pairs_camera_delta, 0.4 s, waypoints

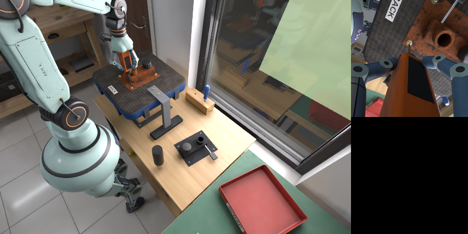R -227 -240 854, -1 63 78, 76 -50 41, 41, tips 0 -27 146, 26 15 146, -26 14 146. Base. Camera 916, 0 -61 -79

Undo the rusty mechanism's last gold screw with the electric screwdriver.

position x=+22 y=+8 z=-35 rotation rx=-0.1 ry=+0.2 rz=+0.4 grip=-14 thumb thumb_x=+0 thumb_y=+24 thumb_z=-11 index index_x=-33 index_y=-19 index_z=-19 middle middle_x=+32 middle_y=-18 middle_z=-18 | base forward=+0 left=+0 turn_left=+0.0
